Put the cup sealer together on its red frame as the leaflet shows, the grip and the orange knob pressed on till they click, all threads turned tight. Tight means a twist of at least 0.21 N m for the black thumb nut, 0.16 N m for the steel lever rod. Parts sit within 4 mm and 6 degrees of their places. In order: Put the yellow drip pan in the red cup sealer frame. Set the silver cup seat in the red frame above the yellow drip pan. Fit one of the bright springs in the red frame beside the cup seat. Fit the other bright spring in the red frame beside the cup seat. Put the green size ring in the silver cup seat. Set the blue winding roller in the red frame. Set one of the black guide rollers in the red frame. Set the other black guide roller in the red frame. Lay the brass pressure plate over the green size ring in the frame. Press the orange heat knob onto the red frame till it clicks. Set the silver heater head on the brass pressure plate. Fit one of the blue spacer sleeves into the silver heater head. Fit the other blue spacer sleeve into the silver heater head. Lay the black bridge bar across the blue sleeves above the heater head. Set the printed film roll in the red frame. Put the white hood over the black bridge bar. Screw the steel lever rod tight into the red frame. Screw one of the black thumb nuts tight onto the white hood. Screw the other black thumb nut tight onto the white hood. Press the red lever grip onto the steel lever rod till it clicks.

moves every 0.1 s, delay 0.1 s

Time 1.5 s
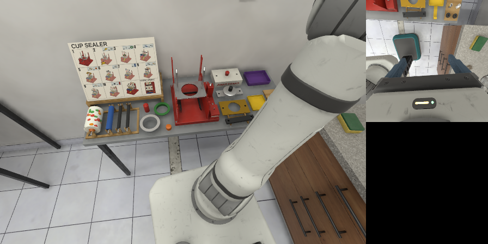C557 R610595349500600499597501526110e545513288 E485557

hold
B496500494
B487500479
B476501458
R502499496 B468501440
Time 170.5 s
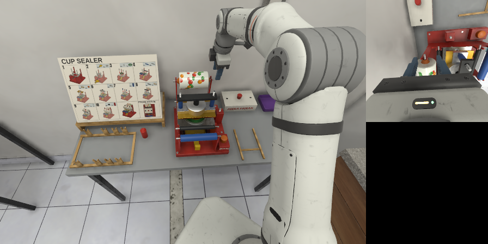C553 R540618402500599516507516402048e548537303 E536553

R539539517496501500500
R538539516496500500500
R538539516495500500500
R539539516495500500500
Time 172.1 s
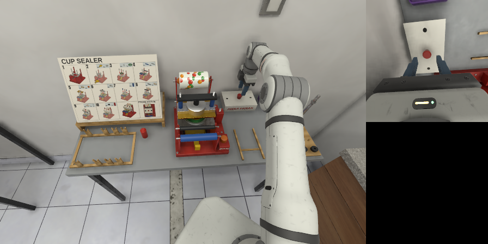C553 R581659419500600500506500400048e568578330 E536553

R499524500
R500526500
R500521500
R500512501
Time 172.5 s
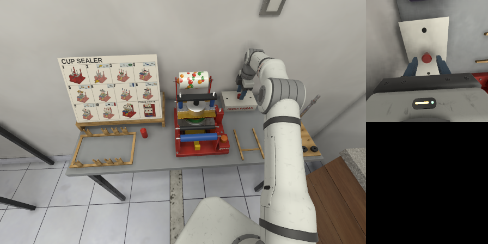C553 R581668419500600500506500400048e568581331 E536553

R500505500
hold
hold
R500499500500500501466
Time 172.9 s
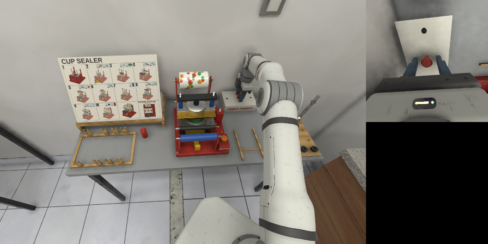C553 R581672419500600500506500400048e568583332 E536553

hold
hold
hold
hold
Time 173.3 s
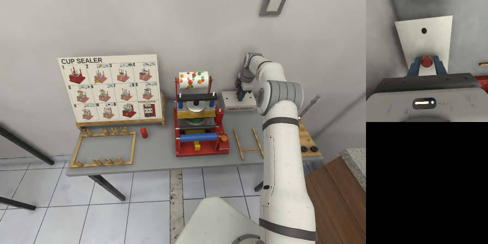C553 R581671420499600500506500400032e568583332 E536553

hold
hold
hold
R500492499
R499482498
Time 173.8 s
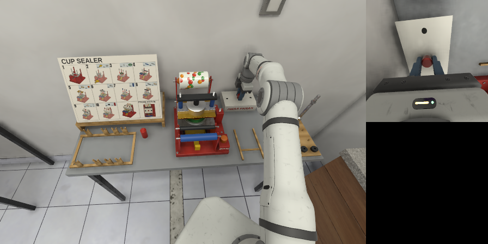C553 R581671419499600500506500400027e568583332 E536553

R497466492
R494455486
R491449479500501500500
R488450476
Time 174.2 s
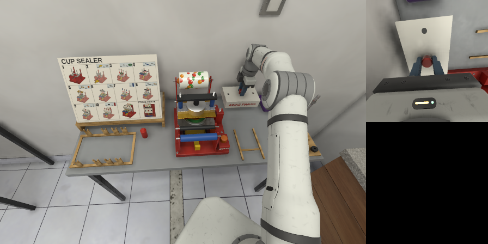C553 R580660416500600501506501400027e567573328 E536553

R487451476500501500500
R486450477501501500500
R484449480501502501500
R482448483502502501500
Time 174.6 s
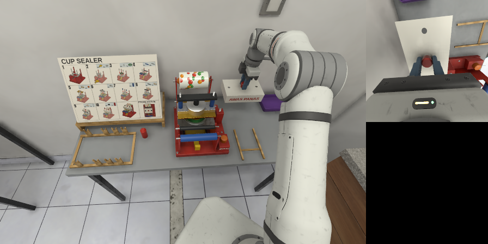C553 R574637406500600502504502400027e564554317 E536553

R481449485502503502500
R480449484502503503500
R477451482502502504500
R473454482501501505500
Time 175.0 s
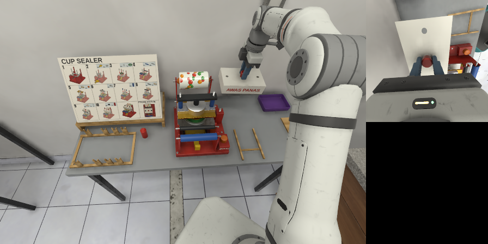C553 R566616399496600505500505400027e560541307 E536553

R466460481500501504500
R460467480499500503500
R455475478498498500500
R453482476498496498500
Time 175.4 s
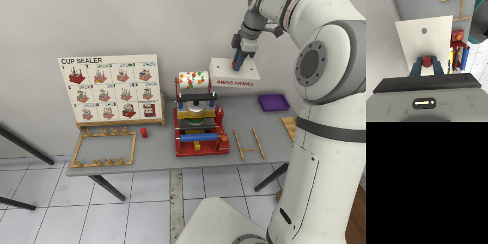C553 R551600391492600505500505400027e555532297 E536553

R452489475497496497500
R452492474498497496500
R453493474498497496500
R455493475499497497500
